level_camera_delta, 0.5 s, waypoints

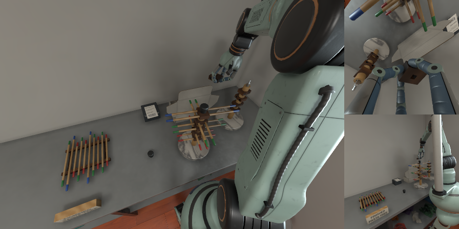R 244 381 544, -9 99 14, -64 -16 75, 23, tips 0 -3 143, 24 11 146, -27 13 146. Base. Head -22 50. Camera 766, 0 77 64, 100 0 0

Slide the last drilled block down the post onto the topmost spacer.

R623493515504520503486t500514491i473487485m527486486 B500500500
